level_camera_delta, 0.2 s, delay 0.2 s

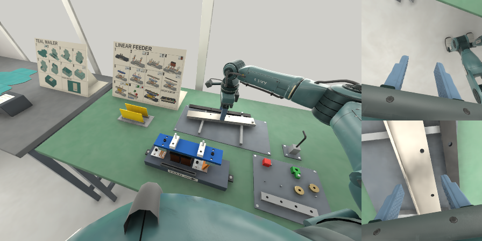R 196 435 488, 0 100 -1, 19 1 98, 64. L -463 262 133, -1 100 1, 97 1 -25, 45. Base. Head -11 45. Camera 495, 0 71 71, 100 0 0

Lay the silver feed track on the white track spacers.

R497506499500499500500 L500500500 B500500500
